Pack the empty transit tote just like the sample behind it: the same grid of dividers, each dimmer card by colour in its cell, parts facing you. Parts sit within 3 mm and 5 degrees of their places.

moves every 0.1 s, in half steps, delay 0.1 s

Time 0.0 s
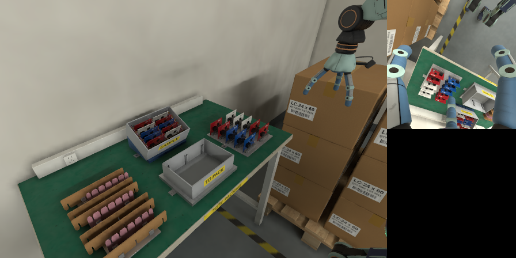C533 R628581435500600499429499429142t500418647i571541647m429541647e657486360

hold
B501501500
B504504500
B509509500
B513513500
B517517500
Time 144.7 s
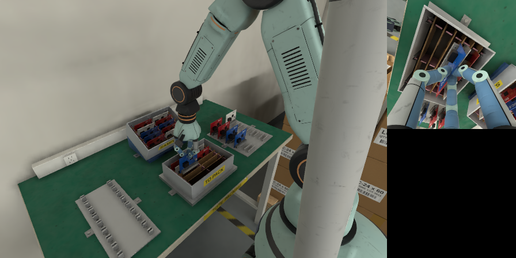C533 R495626401499600500430500572000t500492646i505504645m495504646e537494367

R500532500t501525483
R500536500t501525483
R498538499t501525483
R498536499t501525483
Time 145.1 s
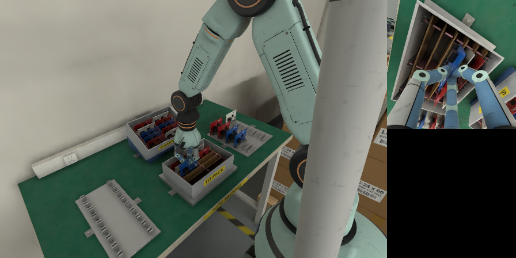C533 R495634401500600500430500572000t500492646i505504645m495504646e533498371

R500524500t501525483
R500514500t501525483
R500508500t502525483
R500506500t501519488i479487483m520485483
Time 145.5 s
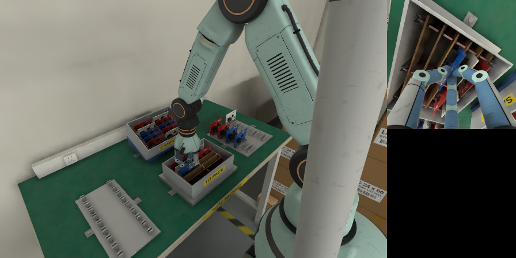C533 R495639401500600500430500572000t500492646i505504645m495504646e530501373

R500506500t500507496i492495495m507493495
Rt500499500i501500500m499500500
Rt500497500i503501500m497501500
R502502497t500496500i504502500m496502500
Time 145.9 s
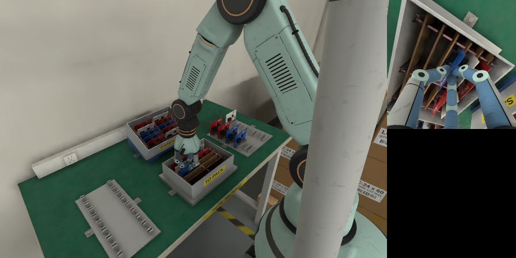C533 R495639401499600500430500572002t500490646i507505645m494505646e529501374

Rt500493500i506503501m492504500
Rt500493500i506503501m492504500
Rt500496500i505502501
Rt500499500
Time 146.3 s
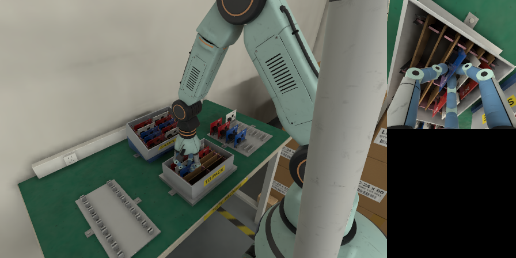C533 R495640400499600500430500572016t500482646i513508646m486508646e529501374

Rm499500501
R500496500
R500480500
R503462502
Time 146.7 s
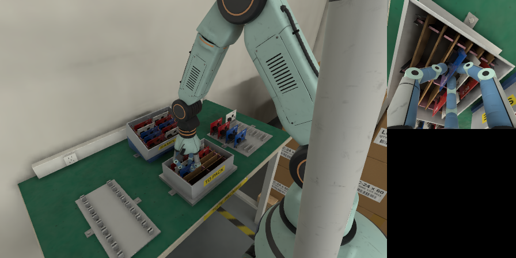C533 R495639400499600500430500572019t500482646i515508646m485509647e529501374

R510450510
R522450522
R545468543
R566490562
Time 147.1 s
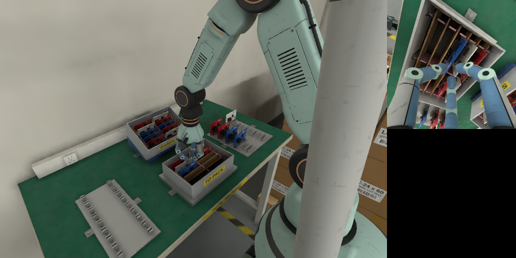C533 R499629404499600500430499571019t500482646i515508646m485509647e536496370

R578500573
R581502577501500498500
R582502578
R582502575501502498500
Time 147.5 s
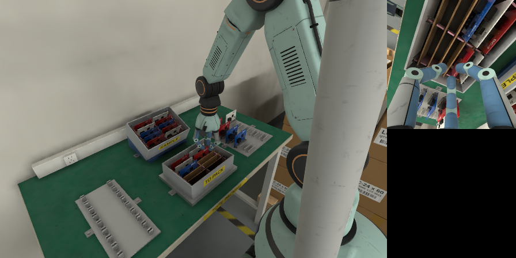C533 R516628420499600500430499572019t500482646i515508646m485509647e542496375

R582500575
R580502574
R581502577
R581502577
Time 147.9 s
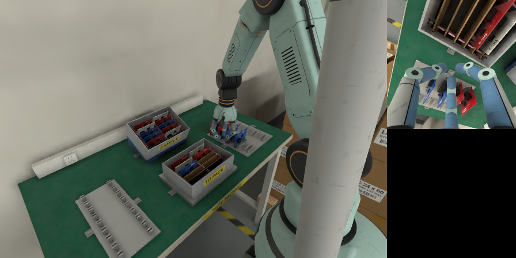C533 R533629436499600499431500572019t500482646i515508646m485509647e548498383

R583500576502502497500
R580502574
R563502560
R544502540
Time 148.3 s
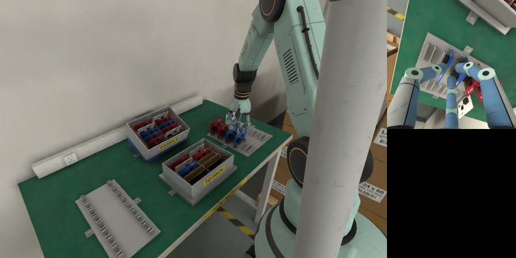C533 R551629452499600500431500573019t500482646i515508646m485509647e555502392

R523500520
hold
R499500502
hold
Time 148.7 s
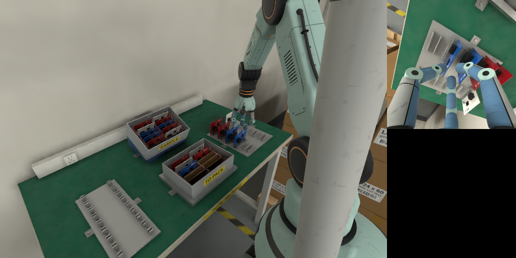C533 R555629456500600500431500573019t500482646i515508646m485509647e557504395

R500502500
R498516499
R497532501
R497536501
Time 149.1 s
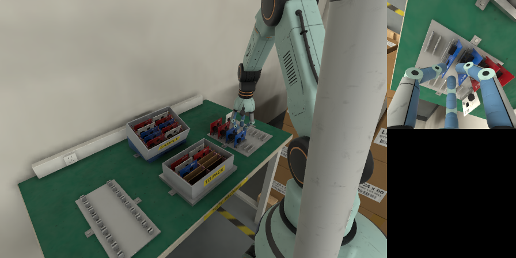C533 R555631456500600500431500573019t500482646i515508646m485509647e557505396

R498532499
R500528500
R500524500t500505500i496498500m505497500
R500514500
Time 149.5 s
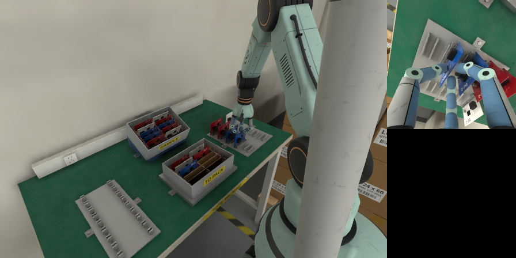C533 R554638457500600500431500573019t500482646i515508646m485509647e556509400

R500506500t500505500i496498500m505497499
Rt500505500i496498500m505497499
R500502500t500505500i496498500m505497500
Rt500505500i496497500
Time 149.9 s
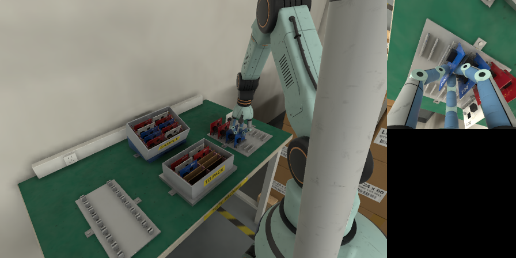C533 R554639457500600500431500573006t500489647i510506647m491505647e556510401

Rt500499500i496497500m505497500
Rt500505497i494496496m507495495
Rt500516491i482489487m518488486
R500500500t500525484i473484476m527484476
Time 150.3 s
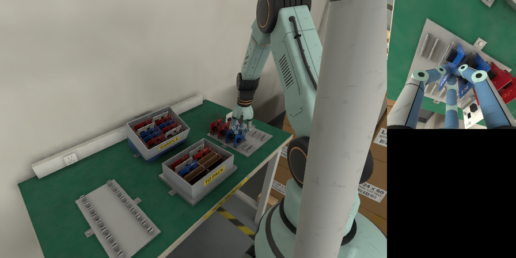C533 R554640457500600500431500573001t500490647i507504646m494504647e556510401

Rt500526482i471483474m528483474
R500496500t500525483m529482473
R500482500
R500462500m528482474
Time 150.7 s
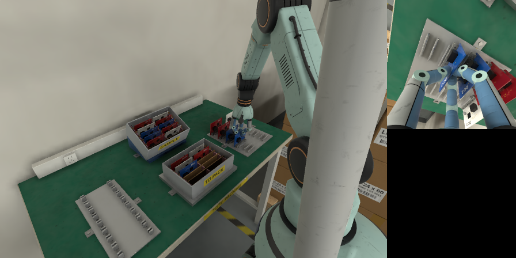C533 R554639457500600500431500573000t500492646i506504645m495504646e556510401

R501434498
R497414496
R485414485
R468424471
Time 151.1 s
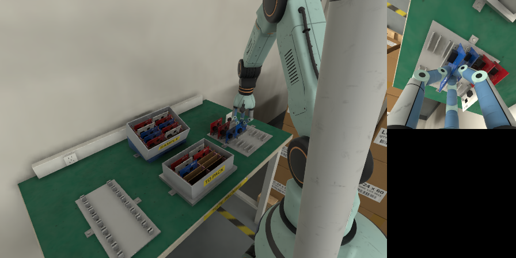C533 R554624456500600501431499573000t500492646i506504645m495504646e557503393

R445452451
R429480435
R424496430
R422500427499498502500
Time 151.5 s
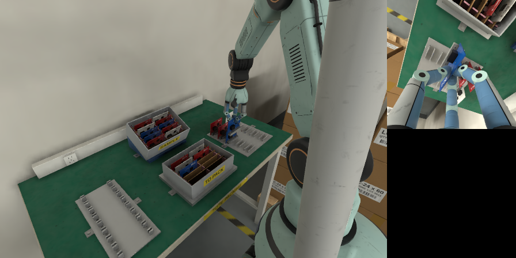C533 R541615444500600501431500573000t500492646i506504645m495504646e554495381

R421502428
R421502428
R423510429498500503500
R428518432
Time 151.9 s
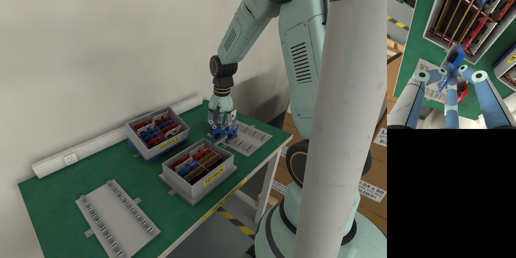C533 R524615428500600501431499572000t500492646i506504645m495504646e550492372

R442520447
R460518464
R480512482
hold
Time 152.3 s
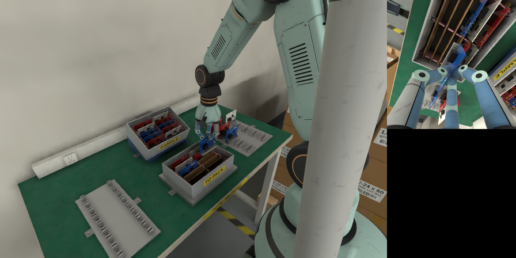C533 R513619418499600500431499572000t500492646i506504645m495504646e546492369

hold
hold
R497512501498502499500
R497524501
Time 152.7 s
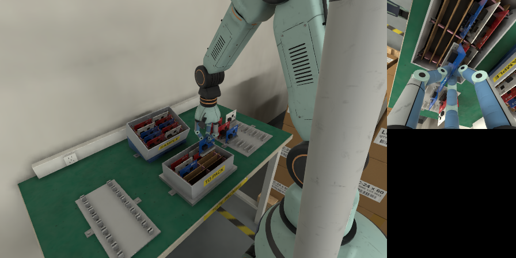C533 R513620418499600500431499572000t500492646i506504645m495504646e546492369

R497532501
R499534502
R500532500
R500528500
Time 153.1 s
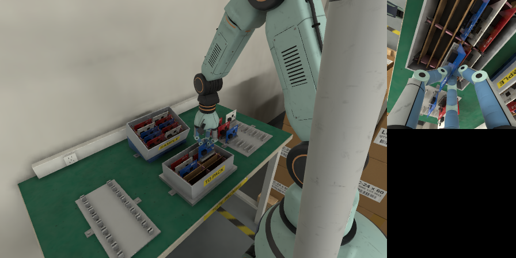C533 R512627418499600499431500573000t500492646i506504645m495504646e543495374

R500532500500500500500
R499538497
R498536499
R500534500
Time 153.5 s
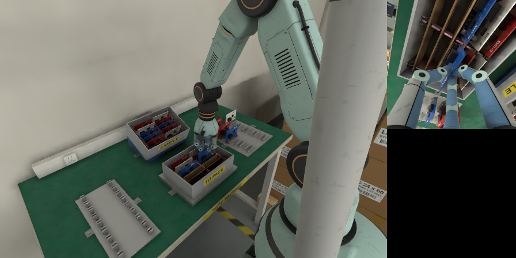C533 R512634418500600499431501573000t500492646i506504645m495504646e539498378

R500522500
R500512500
R500506500
R501506498t500519488i478487482m522486481
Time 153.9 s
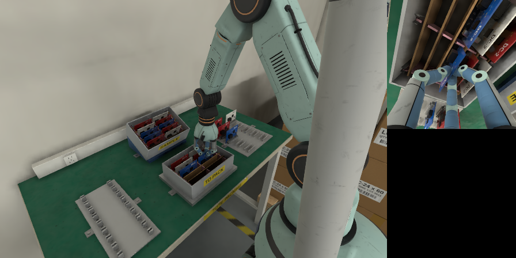C533 R512639418500600499431500573000t500492646i506504645m495504646e537501381

R500504500t500507497i492495495m508495495
R500504500t500499500i501500500m499500500
R501502498t500497500i503501500m498501500
Rt500496500i504502500m496502500
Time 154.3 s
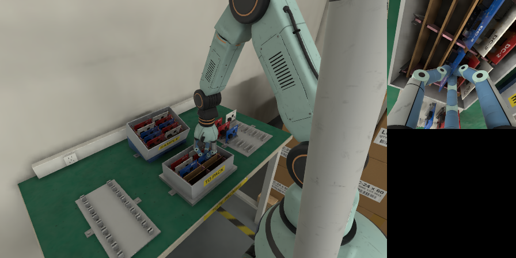C533 R512640418500600499431500573002t500490647i507505646m494505646e537502382

Rt500492499i506503500m492504500
Rt500493500i506503501m492503501
Rt500497500m493502501
Ri503502501m495502501
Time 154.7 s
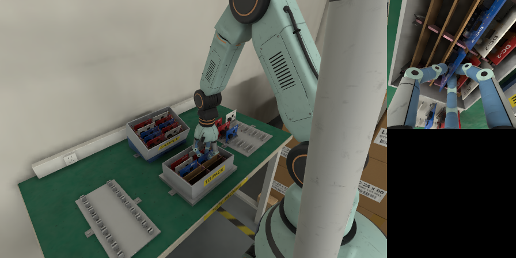C533 R512640418500600499431500573015t500482646i513508646m488508646e537502382

R500498500i503501501m496501501
R500484500i503501501
R502468501i501500500m499500500
R504452505m501500500
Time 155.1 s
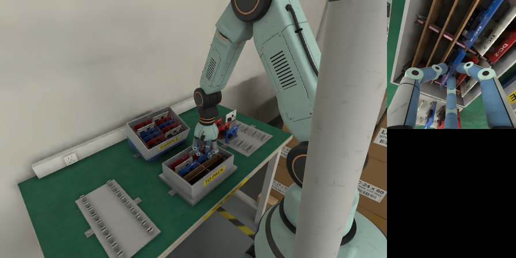C533 R512637418500600499431500573020t500483646i516509647m484509647e537501381

R509446512
R526464535
R540486559
R550498574
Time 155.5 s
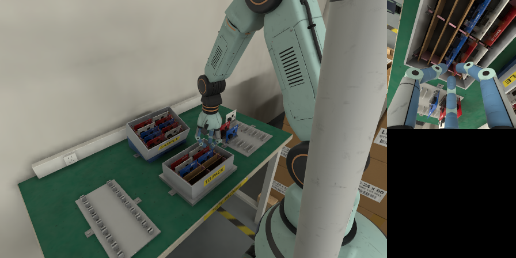C533 R516628423499600499431500573019t500483646i515509647m485509647e543497377

R554502580501500498500
R555502581
R556502580
R556504580
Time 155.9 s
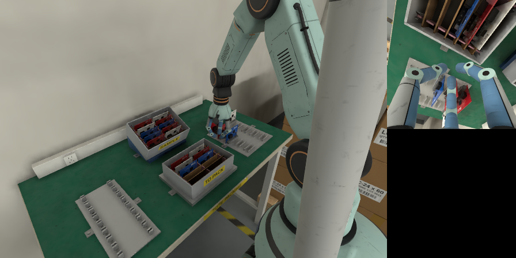C533 R528628440499600499431500573019t500483646i515509647m485509647e546500385

R556504580
R555502581
R551502577
R542502560
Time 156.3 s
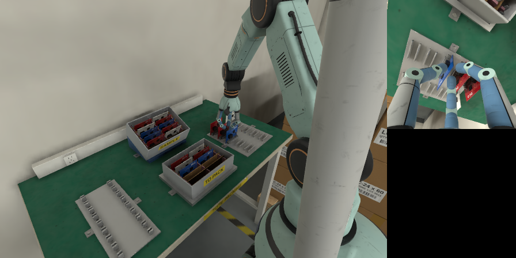C533 R540629458499600499431500573019t500483646i515509647m485509647e551506395

R529500539
R514500519
hold
hold
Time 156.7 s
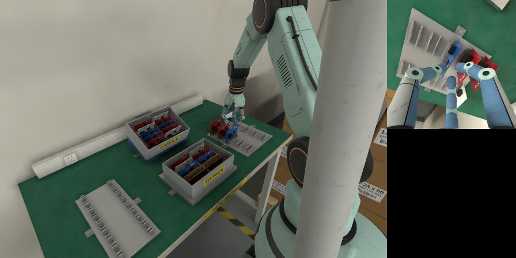C533 R546629465500600499431500573019t500483646i515509647m485509647e554510401

hold
R498514499501500498500
R498530499
R500534500
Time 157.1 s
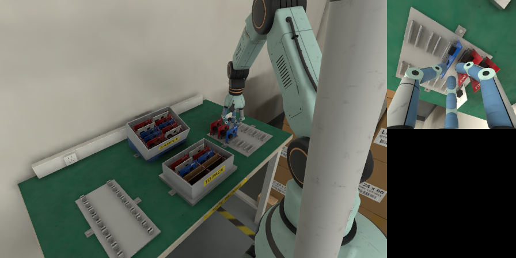C533 R546631465500600500431500573019t500483646i515509647m485509647e553510401

R500530500502498501500
R501526498
R501522498t500504500i496498500m504497500
R500514500
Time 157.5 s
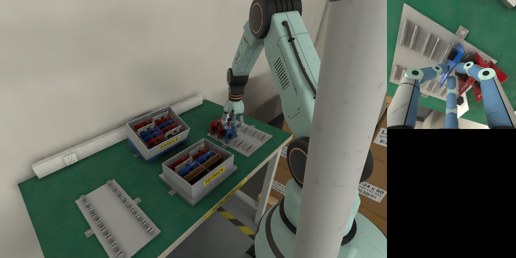C533 R546638465500600500431500572019t500483646i515509647m485509647e553513404

Rt500504500i496498500m505497500
Rt500504500i495497500m505497500
Rt500504500m505497500
Rt500504501i495497500m505497500
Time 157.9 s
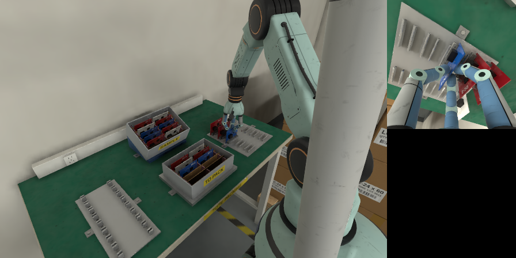C533 R546639465500600501431500572007t500488646i510506647m490505647e553514405

Rt500499500i495497499m501499499
Rt500501499i498499499m503498498
R500502500t500512494i488492492m514492491
Rt500522487i478487482m525486481
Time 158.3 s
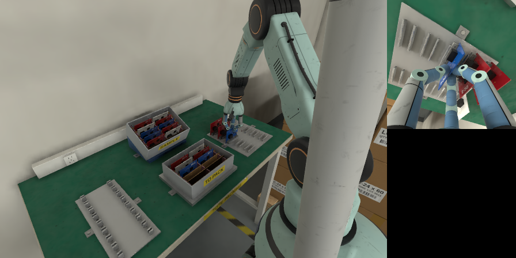C533 R546639465500600501431500572003t500489647i507504647m493504647e553514405

Rt500526482i471482473m530482473
R500496500t500525483i471483473m530482473
R500480500t500524484
R500460500
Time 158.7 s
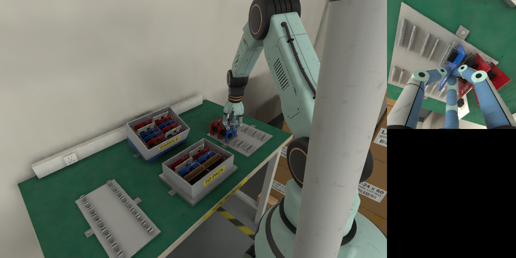C533 R546639465500600500431500572000t500492646i505504645m495504646e553514405

R498432499
R497412494
R487412479
R474424460
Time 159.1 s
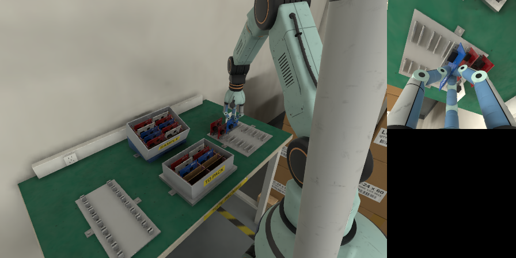C533 R545623464500600501431499572000t500492646i505504645m495504646e554507398

R457456437
R445484419
R438496410
R440500411
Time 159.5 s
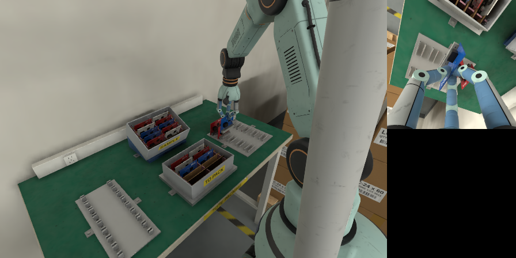C533 R535615449500600501431499572000t500492646i505504645m495504646e552498385

R440502411
R439502409
R437500408
R438500410
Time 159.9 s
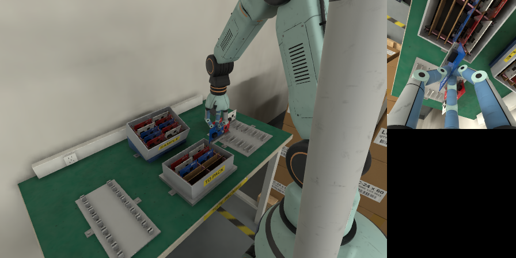C533 R521615429501600501431500572000t500492646i505504645m495504646e549493373

R440500411
R440502411498500503500
R437510412
R441518417
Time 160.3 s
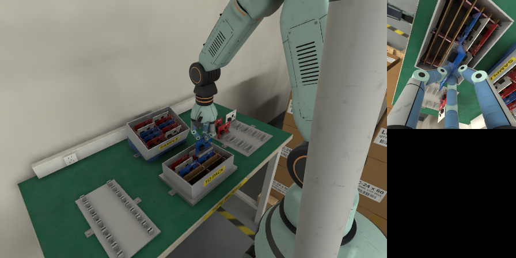C533 R508615409500600501431499572000t500492646i505504645m495504646e548490364

R453522433
R470520456
R483512477
hold
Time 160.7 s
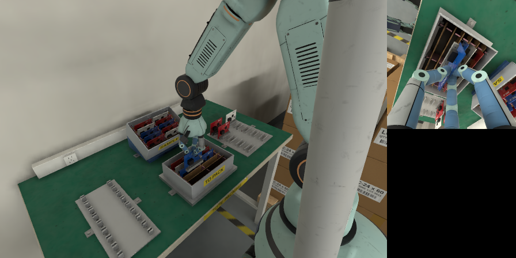C533 R499619397500600501431499572000t500492646i505504645m495504646e544490361

R500500500
hold
R500502500
R502510501498500499500
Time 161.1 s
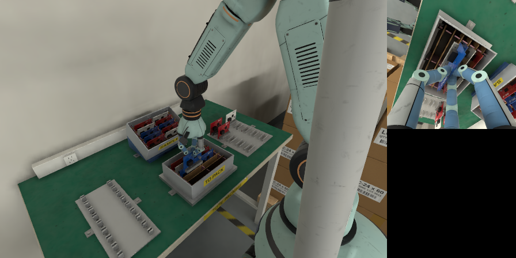C533 R499620396500600500431499572000t500492646i505504645m495504646e543490362

R503518502
R502528501498500499500
R500534500
R500532500
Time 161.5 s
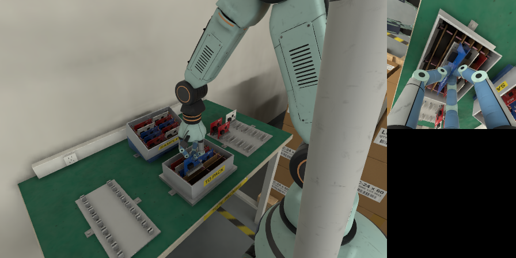C533 R500624396500600499431501572000t500492646i505504645m495504646e541492364

R500528500
R500530500
R498538499
R498538499
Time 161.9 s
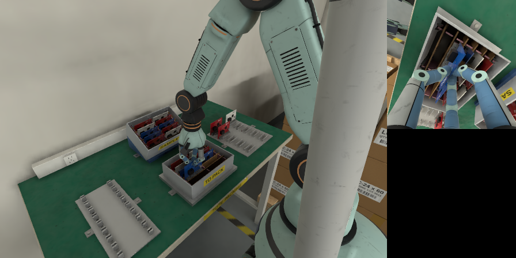C533 R499632396500600499431501572000t500492646i505504645m495504646e536495368

R500534500
R501524498
R500514500
R500508500
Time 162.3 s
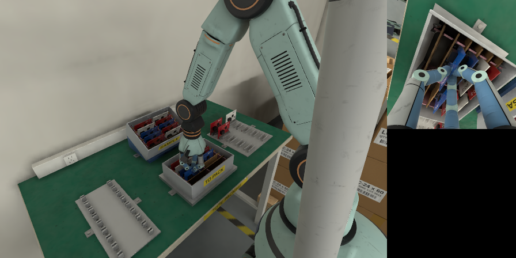C533 R499638396501600499431501572000t500492646i505504645m495504646e532499371

R500506500t500518489i477487482m523486482
R500504500t500506497i492495495m508495495
R500504500t500499500i501500500m499500500
R501502498t500497500i503501500m498501500
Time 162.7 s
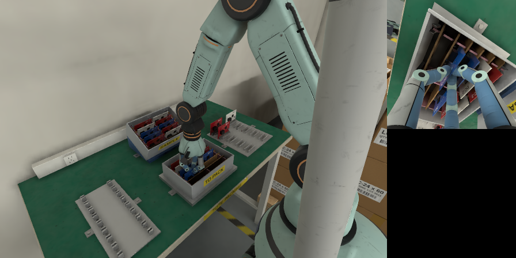C533 R499639396500600499431501572000t500491646i506504646m495504646e531500372

Rt500496500i504502500m496502500
Rt500492500i506503500m492504500
Rt500493500i506503500m492504500
R501500498t500497500
